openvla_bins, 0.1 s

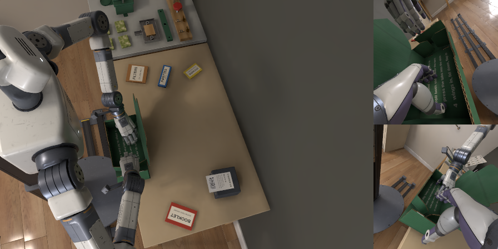R -255 199 1385, -7 34 94, -29 -91 31, 96, tips 15 -12 123, 21 105 124, 4 106 125, -13 107 122, -27 101 104. L -299 55 1555, -7 40 91, -55 -78 30, 69, tips 14 -5 124, 21 -88 125, 4 -88 125, -12 -89 121, -27 -91 109. Base. Camera 2268, 8 -39 -92

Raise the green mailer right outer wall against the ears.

130 130 127 128 128 128 255 128 128 128 128 128 128 128 128 128 128 128 128 128 128 128 128 128 128 128 128 128 177 128 128 128 128 128 128 128 128 128 128 128 128 128 128 128 128 128 128
